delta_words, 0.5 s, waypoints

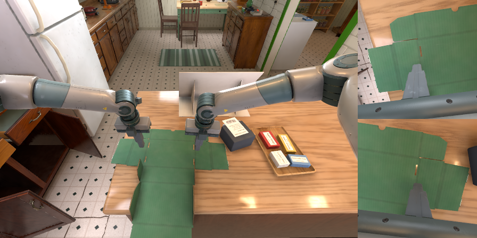R 83 603 431, -4 100 8, 100 5 -6, 0. L -170 603 447, 5 100 8, 100 -5 -6, 0. Base. Camera 663, 0 70 71, 100 0 0

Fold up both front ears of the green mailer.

R right 78 down 30 away 89 tipaway 10 tipright 3 open 1 L left 68 down 30 away 98 tipaway 10 tipleft 2 B500500500
